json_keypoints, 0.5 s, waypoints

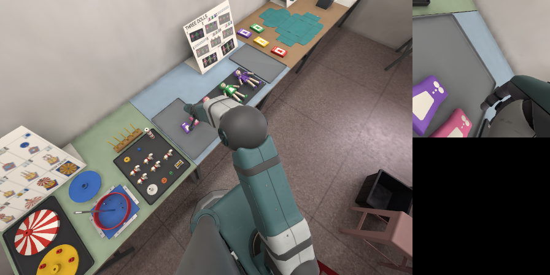R 202 644 857, 28 3 -96, -15 99 -1, 52, tips 15 0 125, 16 92 125, 7 43 75. Base. Head 53 66. Camera -24 221 1601, 24 33 -91, 80 -60 0
{"arm": {"points": [167.8, 641.0, 971.6, 207.0, 608.7, 857.0, 196.1, 680.2, 856.0], "thumb": [15.3, 0.4, 124.6], "index": [15.6, 92.1, 125.4], "middle": [6.6, 43.3, 74.5]}, "base": [0.0, 0.0, 0.000], "head": [0.930, 1.151]}

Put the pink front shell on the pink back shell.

{"arm": {"points": [168.0, 640.4, 935.5, 207.1, 608.1, 820.9, 196.3, 679.6, 819.9], "thumb": [15.4, 0.4, 124.6], "index": [15.7, 92.2, 125.4], "middle": [6.6, 43.3, 74.6]}, "base": [0.2, 0.0, 0.000], "head": [0.929, 1.150]}
